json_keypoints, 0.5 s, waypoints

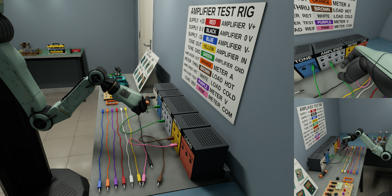R 538 329 137, 7 53 -84, 99 -12 1, 7, tips 20 38 149, 21 74 150, 8 52 90, -14 48 80. Base. Camera 944 -334 576, -44 78 -44, 87 49 1
{"arm": {"points": [529.6, 265.6, 238.9, 524.9, 330.9, 137.4, 551.4, 327.7, 137.6], "thumb": [19.9, 37.5, 149.0], "index": [21.2, 74.4, 150.2], "middle": [8.3, 52.2, 89.6], "ring": [-13.8, 48.3, 80.2]}, "base": [0.0, 0.0, 0.000]}

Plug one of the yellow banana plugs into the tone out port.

{"arm": {"points": [412.6, 392.1, 219.2, 383.7, 419.3, 105.2, 408.4, 430.7, 104.9], "thumb": [19.9, 37.6, 149.0], "index": [21.1, 74.4, 150.2], "middle": [8.3, 52.2, 89.7], "ring": [-13.8, 48.3, 80.3]}, "base": [0.1, 0.0, 0.000]}
